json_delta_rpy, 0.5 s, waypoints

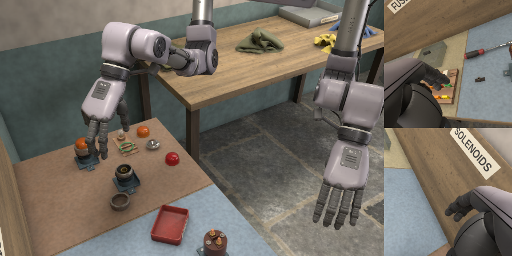R 602 -195 330, 0 0 -100, 100 3 0, 87, tips 15 -4 124, 25 98 126, 5 99 125, -11 40 67, -27 37 60. L 497 277 249, 0 0 -100, -100 0 0, 96, tips 15 12 123, 26 -105 124, 5 -106 125, -16 -106 122, -40 -102 103. Base. Camera 1069 230 819, -72 -35 -60, -43 90 0

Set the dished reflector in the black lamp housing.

{"right": {"position": {"x": -88.8, "y": -64.5, "z": -51.6}, "rotation": {"roll": 0.3, "pitch": 0.4, "yaw": 6.4}, "grip": 0.65, "thumb": {"thumb_x": 0.0, "thumb_y": 12.1, "thumb_z": 0.0}, "index": {"index_x": -0.9, "index_y": -8.9, "index_z": 0.0}, "middle": {"middle_x": 0.0, "middle_y": -12.1, "middle_z": 0.0}, "ring": {"ring_x": 0.0, "ring_y": 0.0, "ring_z": -1.0}, "little": {"little_x": 0.0, "little_y": 1.0, "little_z": 0.0}}, "left": {"position": {"x": -0.5, "y": -0.4, "z": -0.3}}}
